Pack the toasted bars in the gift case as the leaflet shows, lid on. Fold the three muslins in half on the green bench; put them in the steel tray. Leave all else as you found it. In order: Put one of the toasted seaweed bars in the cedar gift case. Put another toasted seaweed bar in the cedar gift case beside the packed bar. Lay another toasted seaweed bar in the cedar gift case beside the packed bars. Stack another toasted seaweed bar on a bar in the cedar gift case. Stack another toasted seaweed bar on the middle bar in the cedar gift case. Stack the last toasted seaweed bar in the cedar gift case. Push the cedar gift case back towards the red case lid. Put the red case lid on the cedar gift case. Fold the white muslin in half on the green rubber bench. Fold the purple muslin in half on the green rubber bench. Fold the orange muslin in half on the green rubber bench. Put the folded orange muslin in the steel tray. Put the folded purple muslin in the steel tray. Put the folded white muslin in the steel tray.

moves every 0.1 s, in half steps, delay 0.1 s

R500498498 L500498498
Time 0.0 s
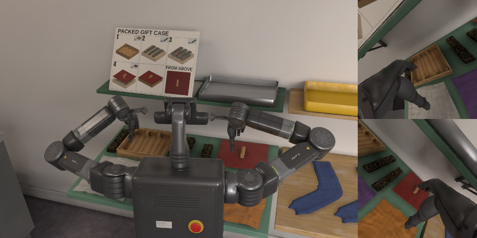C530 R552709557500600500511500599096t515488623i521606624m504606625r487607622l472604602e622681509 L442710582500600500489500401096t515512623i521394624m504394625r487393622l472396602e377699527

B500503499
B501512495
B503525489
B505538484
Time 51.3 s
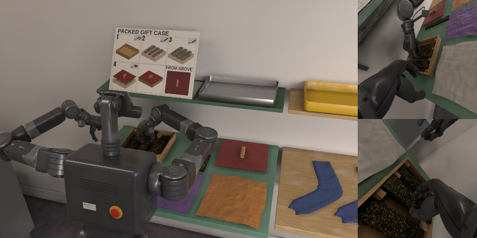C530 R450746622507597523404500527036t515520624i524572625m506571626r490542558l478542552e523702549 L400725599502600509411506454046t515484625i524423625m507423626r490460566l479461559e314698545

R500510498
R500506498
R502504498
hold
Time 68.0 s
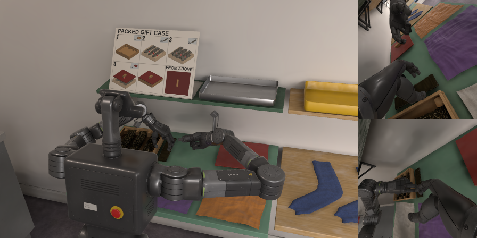C530 R499717577402518512520556581064t515507624i524586625m507586625r490540566l479539560e574699479 L473742600499600500403499524050t515486625i524421625m506421626r490460566l479461559e381718585

R503492494489514511500e502488486 L510500517
R499494496493508507500 L507500511
R498496498496504503500 L501498504
hold
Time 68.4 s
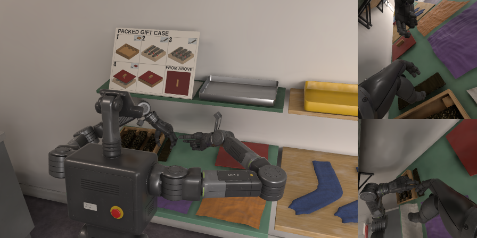C530 R500715576403511521523564574064t515507624i524586625m507586625r490540566l479539560e574697476 L476743604499600500403499524050t515486625i524421625m506421626r490460566l479461559e385717585

hold
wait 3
R496498499 L494498499
hold
hold
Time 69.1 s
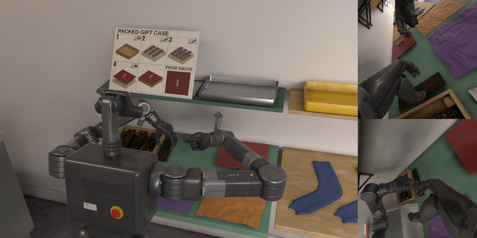C530 R500715576403510521523564573064t515507624i524586625m507586625r490540566l479539560e574697476 L476743605499600500403499524050t515486625i524421625m506421626r490460566l479461559e385717585

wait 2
L498502500
L498506498
L498510498
L498510498500500498500
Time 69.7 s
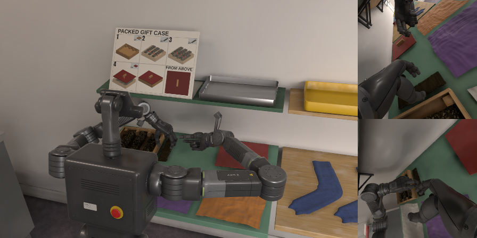C530 R500715576403510521523564573064t515507624i524586625m507586625r490540566l479539560e574697476 L476744605499600500403499524050t515486625i524421625m506421626r490460566l479461559e385717585

L498510500
L498510498
L498510498
L498512498
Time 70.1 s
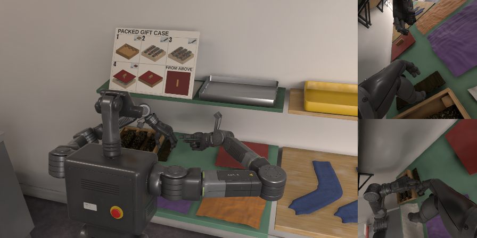C530 R500715576403510521523564573064t515507624i524586625m507586625r490540566l479539560e574697476 L476746604500600500403500524050t515486625i524421625m506421626r490460566l479461559e384719585

L498510500
L498510500
L498510500
L498510500
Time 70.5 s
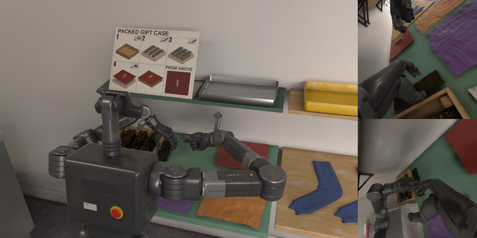C530 R500715576403510521523564573064t515507624i524586625m507586625r490540566l479539560e574697476 L476749604500600500403500524050t515486625i524421625m506421626r490460566l479461559e384720584

L498510500
L498510498
L496512498
L496510499
